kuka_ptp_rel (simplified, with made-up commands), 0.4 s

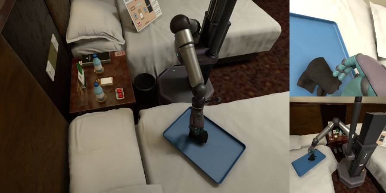R joints -57 58 38 80 -63 27 38, 147 626 618, -1 -9 -100, 10 99 -9, 38, tips 15 20 125, 24 73 125, 6 73 125, -10 41 66, -21 39 59. Torso joints 430. Base. Camera 476 1063 1546, -5 -59 -80, -100 9 -1

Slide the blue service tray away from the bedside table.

PTP_REL {A1 14.42, A2 5.84, A3 12.11, A4 4.16, A5 2.66, A6 -0.29, A7 -26.40}
GRIP(21.4)
SET_thumb({thumb_x 1.6, thumb_y 16.3, thumb_z -2.8})
SET_index({index_x -0.5, index_y -10.3, index_z -1.5})
SET_middle({middle_x 0.0, middle_y -10.4, middle_z -2.1})
SET_ring({ring_x 0.1, ring_y 0.0, ring_z -1.9})
SET_little({little_x 0.3, little_y -0.2, little_z -0.8})
